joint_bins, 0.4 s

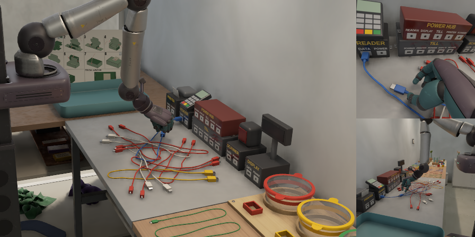R joints 10 66 12 115 8 -45 22, 525 36 41, 22 36 -91, 85 -52 0, 11, tips 15 29 124, 15 66 125, 6 44 74, -10 40 66, -22 39 59. Torso joints 810. Base. Camera -226 -1654 799, 41 84 -36, 91 -42 4

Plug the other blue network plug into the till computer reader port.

123 139 128 118 133 127 127 32 128 126 128 127 129 128 128 128 129 128 128 129 128 128 128 128 128 128 128
